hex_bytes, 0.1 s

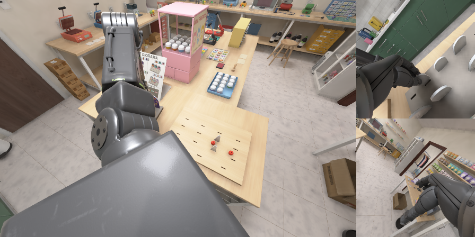R 550 161 -133, 32 92 21, 78 -38 50, 81, tips 13 -10 103, 18 89 104, 3 90 105, -11 90 102, -24 88 86. L -257 581 438, 3 100 3, 48 -4 88, 0, tips 13 -33 105, 20 -47 106, 6 -45 106, -8 -35 50, -18 -34 45. Base. Head 57 54. Camera 1473, 0 80 59, 100 0 0

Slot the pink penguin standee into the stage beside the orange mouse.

8008008008008008000008008008008008008008008008008008008008008008008058038048017FF80EFFF800800800800800800800800800800800800800800800800800800800800
